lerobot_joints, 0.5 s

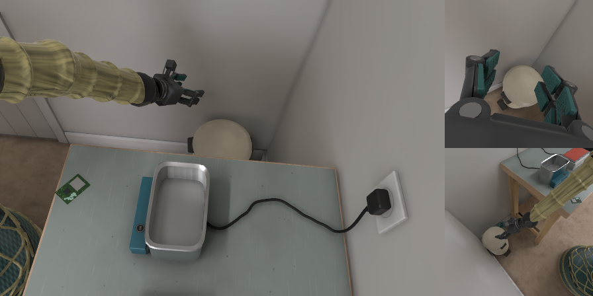R joints 142 8 10 107 24 16 149, 904 -176 730, 77 7 -63, 6 -100 -4, 70. Torso joints 301. Camera 444 -720 1589, 40 32 -86, 74 -67 10
{"j1.pos": 141.8, "j2.pos": 8.3, "j3.pos": 10.4, "j4.pos": 106.6, "j5.pos": 23.8, "j6.pos": 16.4, "j7.pos": 148.6, "grip.pos": 62, "t1.pos": 301.4}

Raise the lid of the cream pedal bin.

{"j1.pos": 131.3, "j2.pos": -2.3, "j3.pos": 6.5, "j4.pos": 102.0, "j5.pos": 50.4, "j6.pos": 22.2, "j7.pos": 147.5, "grip.pos": 62, "t1.pos": 300.8}
